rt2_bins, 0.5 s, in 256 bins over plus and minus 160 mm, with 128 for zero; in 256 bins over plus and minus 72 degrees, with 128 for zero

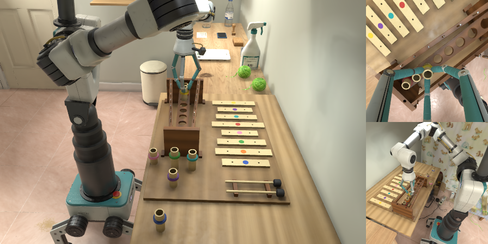R 411 46 150, 0 -2 -100, -93 -36 1, 20, tips 0 -15 199, 15 9 199, -14 9 199. Base. Camera 433 -977 699, -2 82 -57, 100 3 0

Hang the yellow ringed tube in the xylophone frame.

0 128 128 113 128 128 128 247 128 128 128 128 128 128 128 128 128 128 128 128
